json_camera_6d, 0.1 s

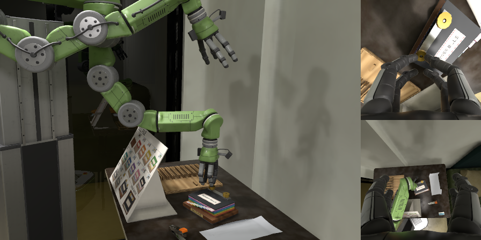R 134 -205 1038, 49 79 37, 31 24 -92, 126, tips 18 -74 147, 18 74 147, -18 74 147, -18 -74 147. L 113 249 1237, -2 98 20, -39 17 -91, 12, tips 19 14 146, 18 -14 146, -18 -14 146, -18 14 146. Base. Camera 578, 2 -98 -20
{"right": {"position": [0.134, -0.205, 1.038], "rotation": [0.814, -0.567, 0.127, 0.311, 0.241, -0.919], "gripper": 0.126, "thumb": [0.018, -0.074, 0.147], "index": [0.018, 0.074, 0.147], "middle": [-0.018, 0.074, 0.147], "ring": [-0.018, -0.074, 0.147]}, "left": {"position": [0.113, 0.249, 1.237], "rotation": [0.921, 0.097, -0.376, -0.388, 0.172, -0.905], "gripper": 0.012, "thumb": [0.019, 0.014, 0.146], "index": [0.018, -0.014, 0.146], "middle": [-0.018, -0.014, 0.146], "ring": [-0.018, 0.014, 0.146]}, "base": [0.000, 0.000, 0.000]}

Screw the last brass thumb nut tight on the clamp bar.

{"right": {"position": [0.133, -0.205, 1.038], "rotation": [0.814, -0.567, 0.127, 0.311, 0.241, -0.919], "gripper": 0.126, "thumb": [0.018, -0.074, 0.147], "index": [0.018, 0.074, 0.147], "middle": [-0.018, 0.074, 0.147], "ring": [-0.018, -0.074, 0.147]}, "left": {"position": [0.112, 0.250, 1.229], "rotation": [0.995, 0.005, 0.102, 0.099, 0.197, -0.975], "gripper": 0.013, "thumb": [0.019, 0.015, 0.146], "index": [0.018, -0.015, 0.146], "middle": [-0.018, -0.015, 0.146], "ring": [-0.018, 0.015, 0.146]}, "base": [0.000, 0.000, 0.000]}
